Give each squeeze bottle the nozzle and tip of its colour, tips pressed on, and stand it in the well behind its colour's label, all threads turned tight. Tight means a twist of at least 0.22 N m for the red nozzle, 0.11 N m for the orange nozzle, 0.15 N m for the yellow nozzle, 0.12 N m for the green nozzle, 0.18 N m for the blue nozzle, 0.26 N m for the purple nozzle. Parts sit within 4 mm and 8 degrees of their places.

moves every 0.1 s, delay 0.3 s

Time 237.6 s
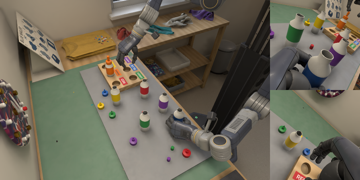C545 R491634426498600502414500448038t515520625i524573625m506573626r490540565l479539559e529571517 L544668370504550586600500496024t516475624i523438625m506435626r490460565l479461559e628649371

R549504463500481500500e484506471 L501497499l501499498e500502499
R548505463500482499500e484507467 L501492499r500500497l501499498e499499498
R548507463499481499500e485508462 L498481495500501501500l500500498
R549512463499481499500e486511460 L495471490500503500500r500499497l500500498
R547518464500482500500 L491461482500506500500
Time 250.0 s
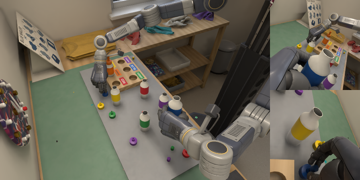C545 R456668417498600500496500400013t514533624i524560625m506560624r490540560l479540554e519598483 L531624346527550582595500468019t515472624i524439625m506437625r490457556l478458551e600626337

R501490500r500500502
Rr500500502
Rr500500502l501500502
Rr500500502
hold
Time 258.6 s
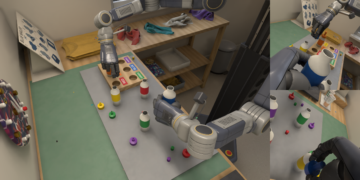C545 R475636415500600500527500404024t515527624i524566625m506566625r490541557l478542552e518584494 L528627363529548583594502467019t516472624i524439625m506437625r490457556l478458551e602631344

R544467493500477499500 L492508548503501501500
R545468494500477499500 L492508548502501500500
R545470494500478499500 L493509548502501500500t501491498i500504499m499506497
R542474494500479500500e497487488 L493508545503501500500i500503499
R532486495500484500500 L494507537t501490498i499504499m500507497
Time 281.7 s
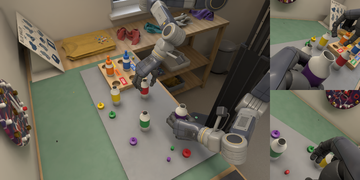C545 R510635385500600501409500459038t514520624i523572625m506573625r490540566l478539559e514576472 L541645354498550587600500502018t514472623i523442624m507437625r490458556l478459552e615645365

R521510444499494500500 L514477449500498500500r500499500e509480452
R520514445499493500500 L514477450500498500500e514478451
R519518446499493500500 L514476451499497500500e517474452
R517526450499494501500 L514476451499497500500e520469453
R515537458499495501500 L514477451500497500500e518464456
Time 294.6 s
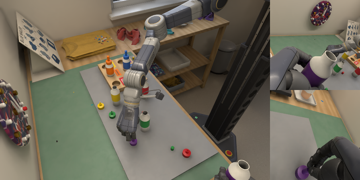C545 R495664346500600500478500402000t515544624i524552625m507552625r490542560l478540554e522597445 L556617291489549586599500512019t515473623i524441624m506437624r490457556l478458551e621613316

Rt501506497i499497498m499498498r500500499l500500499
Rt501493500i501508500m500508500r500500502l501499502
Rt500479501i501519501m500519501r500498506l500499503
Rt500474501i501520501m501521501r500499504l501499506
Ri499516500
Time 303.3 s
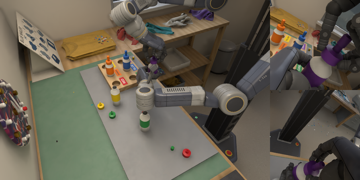C545 R517615408502600498599498513024t515527624i523566625m507565626r490543556l478542551e514570473 L520636412566536566570501429018t515473623i523441624m506438624r490457556l478458551e581620358

R502501501500537501500 L501499500500477500500t503485496i499507498m499507497
R502500501500547500500 L501498500500471500500t503484496i499508498m500508497
R502500501500551499500e509505549 L501498500500469500500
R502500501500551500500e513498548 L501498500500468500500
R501500501500551500500e517491546 L501498500500468500500
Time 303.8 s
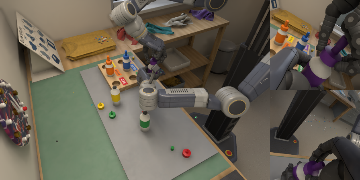C545 R517616408500600499600500491024t516526624i523566625m507565626r490543556l478542551e515566479 L519636413556537574579500439018t514473623i523442624m506438624r490457556l478458551e588627356

R501500501499551500500 L501498500500469501500
R502501501499549500500e519490535 L500498500500471501500
R502500500500545500500e514499525 L500498499501473500500
R502500500500542500500e510503517 L501498499501474500500
R502501499499540500500e506504510 L500498499500476500500
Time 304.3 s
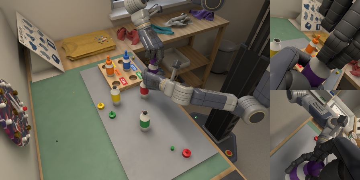C545 R518617409499600499550499414024t516526624i523566625m507565626r490543556l478542551e522563504 L517636414504538593600500495018t514472623i523441625m507438624r490457556l478458551e615645363

R502500500499539501500e502501502 L500498498500477500500
R502500500500537501500e497501497 L501498498500477501500
R502500499500535500500e491510488 L501499499499478501500
R501500499500535500500e486515481 L500499499499479500500
R501500499500535500500 L500499498500479499500
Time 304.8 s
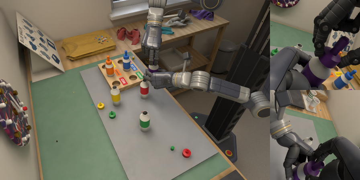C545 R518617409498600499474499403024t516526624i523566625m507565626r490543556l478542551e527563513 L515636413461537584591500542018t514472623i523442625m507438624r490457556l478458551e631649373

R501500498500535500500 L501499498500478500500
R502500498500536500500 L501499498500477500500
R502500498500542500500e485487451 L500499499500474500500
R502500498500548500500 L500499499499470500500
R502500498501551500500e493480439 L500498498499468501500
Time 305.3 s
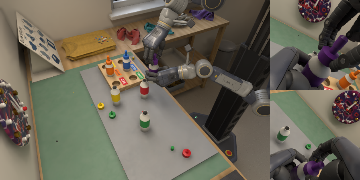C545 R518617409499600501421499439024t516526624i523565625m507565626r490543556l478542551e521564502 L514636412431538562567500575018t515472623i523441625m507438624r490457556l478458551e635649375

R502500498501551500500e502469442 L500498498499468501500
R502499498500551501500e507472449 L500498499499468500500
R503499498500550501500e508482457 L501498500499468500500t503485496
R502500498500544500500e507490467 L501498500499472500500
R502500498499534500500e507491478 L501498500499478499500t503486497i499510496m499508496e476483529
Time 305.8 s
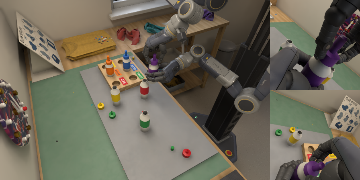C545 R518617409500600502403499522024t515526624i523565625m507565626r490543556l478542551e517554473 L513636410409537517518500598017t515472623i523441625m507439624r490457556l478458551e617647378

R502500498499520500500 L501499500500487499500
L502499500500495499500
hold
hold
Rt503527490i498486495m499487494
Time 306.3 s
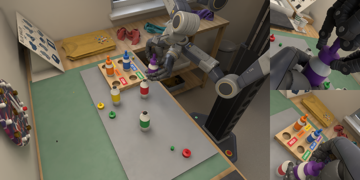C545 R518616409500600503440497580024t514526624i523565625m507565626r490543556l478542551e521547458 L513636408410536477475500597017t516472623i524441624m506439624r490457556l478458551e601639392

Rt501511497i499495498m500495498
Rt500499500i500501500m500501500
Rt500498500i500502500m500502500
R503501498t500497500i500502500m500502500 Lt501486497i499508498
Rt501496500i500503500m500503500
Rt501494500i500507500m500507500r500499502l500499501
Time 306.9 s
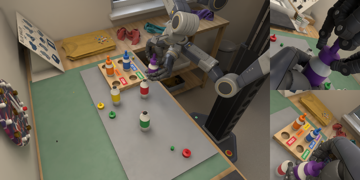C545 R518617409500600503441498580027t514525624i523567625m506567626r490543556l478542551e521547458 L513636408410536476474500597017t516472623i524442624m506439624r490457556l478458551e600639392

Rt501496500i500507500m500507500r500498506l501498505
Ri500506500r500499505l501499504 Lt500488497i498507498m499506497
Ri500500499m500501500l501499506
R501499500500499500500t500501500i500498500m500498500r500500502 L501500500500501500500
R501499500500489500500r500500502l500499504 L501500500500507500500m500506497
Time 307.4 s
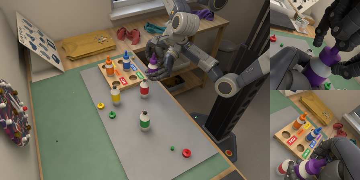C545 R518617408500600502440498580041t515519624i524576625m506575626r490541560l478540554e520547457 L513635408410537475474500596017t516472624i524442625m506439624r490457556l478458551e600639392

R501499500500477500500r500500502l500500502 L501500499500514500500
R501499500500465500500i500499500r500500502 L502500499500522500500
R501500499500457500500r500500502e495504532 L502499500500527500500t501486497i499509497m500507497
R501500499500453500500e492516540 L502499501500530500500t501485496
R501500500500452500500e492525548 L501500501500530500500
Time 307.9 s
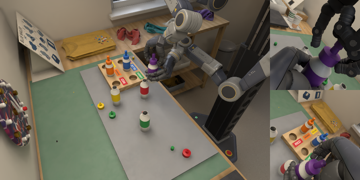C545 R518617408500600502423499563039t515520624i524574625m506574626r490541563l478539559e520546460 L512636409408537489489500599018t515472623i523441625m506438624r490457556l478458551e604641389

R501499500499452500500r500499501 L501500501500530500500m500508496
R501499500499453500500e502529557 L502500501500530500500
R501499500500457500500 L503499500500527501500
R501500500500461501500 L502499500501524501500
R501500499500463501500 L501499500501523500500
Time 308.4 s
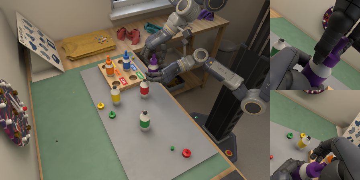C545 R518617408499600501402499478039t515520624i524574625m506574626r490541566l478539559e518553483 L513636411417538541544500590017t515472623i524442624m506438624r490457556l478458551e625649376

R501500499500465500500 L501499499500522500500
R501499500500467500500 L501499499500521501500
R501499500500466500500 L501499500500522501500
R501500499500463500500 L502499501500524500500
R501500499500460500500 L502499501500525500500
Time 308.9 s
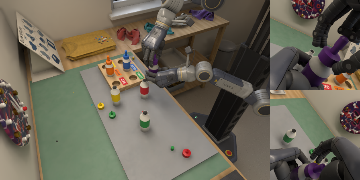C545 R518617408498600500441499419039t515520624i524574625m506574626r490540566l478539559e523566506 L514636412443537573579500562017t515472623i524442624m507438624r490457556l478458551e635650376

R501500500500458500500e497523495 L502499501500526500500
R502500499500456500500 L502499500500528501500e468493482
R503500499500454501500 L502498500500529501500
R502499499500453501500e485512467 L503498500500530500500
R502499500500452501500 L502498500500530500500
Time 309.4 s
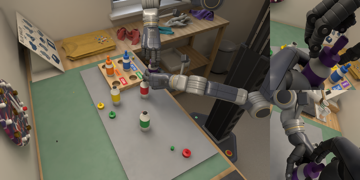C545 R517617408499600499511499401039t515520624i524574625m506574626r490540566l478539559e525577510 L516636413481537591598500520017t515472623i524442624m507438624r490457556l478458551e626648371

R503499500500451500500e485496458 L502499500501530500500
R503499500500451500500e487488457 L503498500500530500500
R502500500500452501500 L503499500500529500500
R502500500500459501500e493486460 L502499500500525500500
R502499500501467501500e496476469 L502499500500520500500
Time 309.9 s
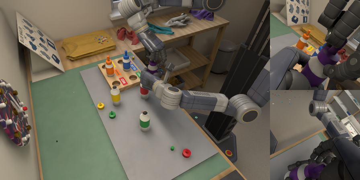C545 R518617408501600498585498448039t515520624i524574625m506574626r490540566l478539559e517582492 L518636413534537587593500464017t515472623i524442624m507438624r490457556l478458551e603639360

R502499500501480501500e498481480 L502499500500512500500
R502499500
R502499501500499500500t498501500 L502500501499501500500
L501501501499500500500t503485497i499506498
R501500500 L501500500
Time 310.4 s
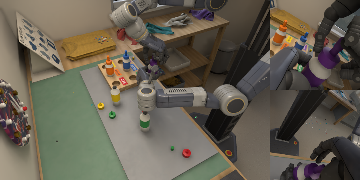C545 R518617407502600498600498504040t516519624i524574625m506574626r490540566l478539559e514574475 L520635412563536569574501433017t514472623i524443624m507438624r490457556l478458551e584624358

Rt499502500
Rt500501500i500498500m500497499
R501499500500500501500i500495500m500494500e500494498 L502499500499500500500
R500499500501500502500t501500500e500490497
R499498500i500495500m500495500e500491496 L502499499498500500500
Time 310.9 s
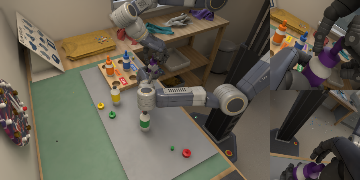C545 R518617408502600498600498504040t514519624i524574625m506574626r490540566l478539559e514574475 L520636412563537569574500433017t515473623i524442624m507438624r490457556l478458551e583623358

R499498500501500501500i500495500m500494500e500492496 L501499498498500499500
R499499501i500495500m500495500e500494497
Ri500495500m500495500
Ri500495500m500500499
R501499500500501500500t500508499i500497499m500497498
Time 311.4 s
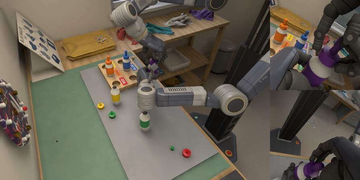C545 R517616408500600500600500505031t515519624i524566625m506565626r490540566l478539559e514570474 L520635412563538568574498433017t515472623i524442624m507438624r490457556l478458551e583623358

R502499500500510500500t501521495i499492497m500491496r500500498l501500498 L502499500500494501500
R502500500500522501500t502527493i498489496m500488495r500500497 L502500500500486501500
R502500500500534501500t503523494l501501497e503503530 L502500500500478500500t501490498i499506498m499506497
R502499501500543500500t504525493i498487496m499487495r500500497 L501500501500473500500t501492499i499505499m499505498
R502499501500547500500t504528491i498486495m499485494r500500497l501500498 L501500500500471500500t501490498i499506499m499506498
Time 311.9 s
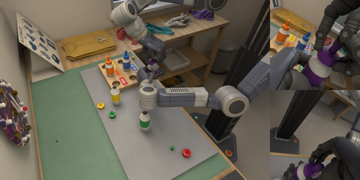C545 R517617408500600500600500493026t514523624i524563625m506563625r490540565l479539558e514569476 L519636412558538572578498438017t516472623i524442624m507438624r490457556l478458551e585625358

R502499501500548500500t505531489i497484494m499484493l500500498e514497545 L501500500500470500500t501487497i499507498m499507497
R501499500499549500500r500500497l500500498 L500499499500470500500t501484496i498509497m499508497
R501499500500549500500l500500498e518480536 L500499498500470500500
R502499500500546500500r500501497l500501498e517476528 L500499498500472500500t502485496
R503499500500542500500e513486519 L500500498500474500500
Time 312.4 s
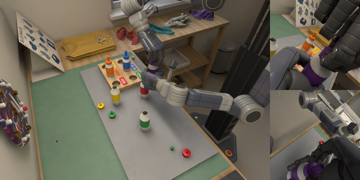C545 R517617408500600501562501422025t514523624i524563625m507563625r490540561l479540555e519570497 L517636413514539591599498486018t516473624i524441625m506438624r490457556l478458551e608642361

R503500500500540500500e508495511 L500500498501475500500
R503500500500538500500t506531489m498483492r500501499l500501498e503501504 L500500498501476500500
R502499500501537500500e498502498 L500500498500477500500
R502499500501537500500e493506490 L500501498500477499500
R502499499500537501500r500501499e489507483 L500501497500477499500
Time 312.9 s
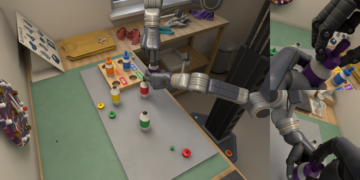C545 R518617408501600500485500401024t514524624i524563625m507563625r490541557l478541552e526562511 L515636412467538586593498536017t515473624i524443624m505439624r490457556l478458551e627649371

R502499499500537501500 L500501497500477499500
R502499499501538500500 L500501498500477499500
R502500499501539500500t503530490r500501499 L500502498501475499500
R502500498501543501500e486485450 L499502498501473500500
R501499499501546501500 L499501498500471500500
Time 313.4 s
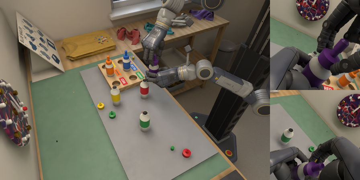C545 R518617408501600499425500434024t517524624i524564625m505562625r490542556l478542551e523564505 L514635411434539565570499572017t514473623i524443624m505439624r490457556l478458551e635649375

R501498499501548500500e493488443 L500500498500469499500
R502498499501549500500t501530490e499481446 L500500498500469499500
R502499500501549500500e505477451 L501500498500469499500
R502499500501548500500e508479458 L502500498500469499500
R501498500501543500500t511531490i498487495e507488467 L501499498500472499500
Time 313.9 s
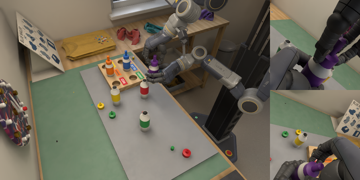C545 R517617407501600499401501513024t515524624i524564625m505562625r490543556l478542551e516557479 L513636408410538523524498597017t515472623i523443624m505439624r490457556l478458551e622648377

R501498500501535500500t517531490e508488476 L501500498500477499500
R502499500501522500500t521531490i498491497m499481491 L501500499500484499500
R502499500500509500500e503496494 Lt500484496i499505498m500505497e494495511
Rt522532489 L502500499
hold
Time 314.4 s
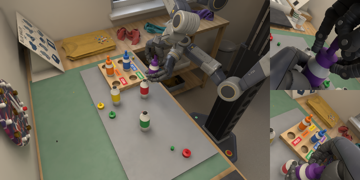C545 R517617407500600500438500578022t503524623i524558624m506564625r490543556l478542551e520547459 L513635406410538480477498597015t517473623i523444624m505441624r490456556l478458551e602641389

Rt522532488i497490495 Lt500486497i499504499m500504497
Lt500494499i500502500m500502499
Rt520531488i497487494 Lt501501500i500501499m500501499r500500501
Rt515531489i497484494m502483492 Lt501502500i500501499m500499500r500500501
Rt507530489i497481493 Lt501502500i499499500m500498500
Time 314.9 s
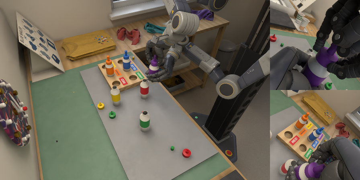C545 R517617407500600500440500580023t509525623i524561625m504563625r490543556l478542551e521546458 L513636406411539477475498597016t515472623i524442624m506440625r490456556l478458551e601640391

Rt501530489m501487493 Lt500502500i500497500m500496500
Rt497529490m500489494 Lt500509500i500486500m500486500r500501502l500501501
Rt495529490 Lt499516501i501474500m500480501r500503504l501502505
R501499499t493521494i497484495m501494497 Lt499512501i499474500r500502504l500501504
Rt493520495i497485495 Lt499505500i499489500r500503504l501502504
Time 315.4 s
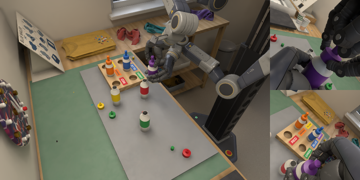C545 R517617408500600500441500581022t526524624i525565625m505558624r490543556l478542551e521546458 L513636406411538476474498596025t516477624i524438625m506436625r490456557l478458551e601639391

Rt494520495 Li500500501r500501504l501502503
Li500504501r500502503l501501503
L502499500r500500502
R497496499500491500500i498487496 L514499503r500500502l500500502
R490491497500479500500e498498513 L530499507e521509504
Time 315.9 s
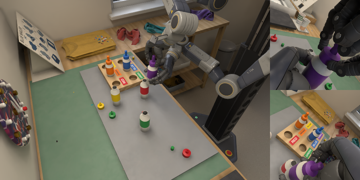C545 R517617407500600499441501581024t519523624i524564625m505560624r490543556l478542551e521546458 L513636406411538476474498596058t515490624i524415625m506417626r490459564l479462557e601639391

R485484501500472500500t499522494e495503526 L524492505500505499500l500500501e525511503
R482479508500470500500m501491496e492511538 L506483498500512499500e517509494
R478479523500474500500t499526492i497485495m501489495e492522552 L496484495500511499500e508505492
R475484541500482500500t500529490i496484494m500487493e495530564 L497493497
R475488552500486500500t501531489i496483494m500486493e504530569
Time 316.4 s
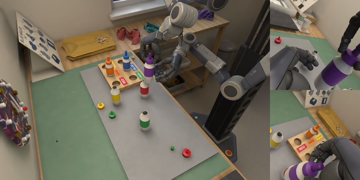C545 R512612408501600500418501557024t517523624i525564625m505561625r490543556l478542551e520546464 L521633408410539482479498598058t515490624i523417626m506417626r490460566l478461559e608642392

R476490555500487500500e513528568
R476490554500488500500 L487503494500510499500
R476490553501488501500t501530490 L468509484500524497500
R476493552501487501500 L458514478500531496500
R475496552501487500500e539514550 L455515478499532496500
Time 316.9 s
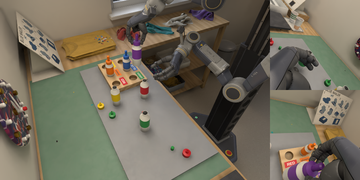C545 R497605432502600499404502528024t516524624i524564625m506561625r490543556l478542551e520560499 L519631407409540490489499599058t515490624i523417626m506417626r490460566l478461559e610644390

R475502553501487500500e540516543 L455515480498532497500
R476508552500488500500e537520534 L457516482498531497500
R478519548500489500500 L462513483498527498500
R481531542501490500500 L470509485499522499500
R486542532501492501500e523533512 L481505489499514500500
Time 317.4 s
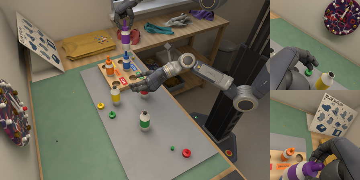C545 R483603461501600501400501504024t516524624i524564625m506561625r490543556l478542551e540568528 L495639399421548539544499590058t515490624i523417626m506417626r490460566l478461559e616647380

R491551521501494501500e518532507 L493501494
R497549512e512528502
R500539505500499500500t500530489e506521499
R501524501
R502510499t499522494i498487496m500489495
